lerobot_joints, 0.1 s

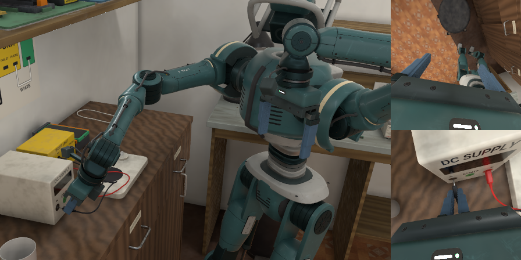R joints 87 4 -105 51 67 -80 99, 645 -109 54, 34 -37 -87, -72 -69 1, 10. L joints -4 128 34 117 -44 94 -138, 312 276 350, 0 0 -100, 0 -100 0, 110. Torso joints 477. Base. Camera 887 787 713, -52 -74 -43, -83 55 6
{"right_j1.pos": 86.9, "right_j2.pos": 3.9, "right_j3.pos": -105.3, "right_j4.pos": 50.9, "right_j5.pos": 67.1, "right_j6.pos": -79.8, "right_j7.pos": 99.3, "right_grip.pos": 9, "left_j1.pos": -4.2, "left_j2.pos": 128.0, "left_j3.pos": 34.5, "left_j4.pos": 117.1, "left_j5.pos": -43.7, "left_j6.pos": 93.6, "left_j7.pos": -137.9, "left_grip.pos": 100, "t1.pos": 477.1, "forward.pos": 0.0, "left.pos": 0.0, "turn_left.pos": 0.0}

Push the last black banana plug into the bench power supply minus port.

{"right_j1.pos": 86.7, "right_j2.pos": 3.8, "right_j3.pos": -105.3, "right_j4.pos": 50.6, "right_j5.pos": 67.0, "right_j6.pos": -79.5, "right_j7.pos": 99.2, "right_grip.pos": 0, "left_j1.pos": -4.2, "left_j2.pos": 127.9, "left_j3.pos": 34.5, "left_j4.pos": 117.2, "left_j5.pos": -43.7, "left_j6.pos": 93.6, "left_j7.pos": -137.9, "left_grip.pos": 100, "t1.pos": 477.2, "forward.pos": 0.0, "left.pos": 0.0, "turn_left.pos": 0.0}
